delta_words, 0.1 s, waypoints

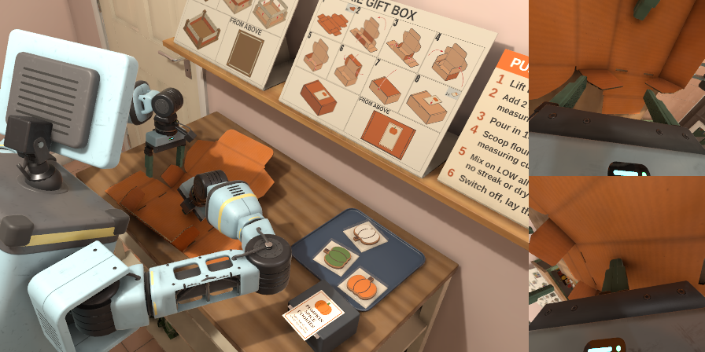R -226 939 1003, -43 80 41, 59 60 -54, 0. L -299 867 1110, -14 98 -17, -65 -22 -73, 102. Base. Camera 1815, 0 63 78, 100 0 0

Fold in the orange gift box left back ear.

R down 15 tipnear 1 tipright 1 L left 19 up 7 near 21 tipnear 1 tipleft 1 close 1 B500500500
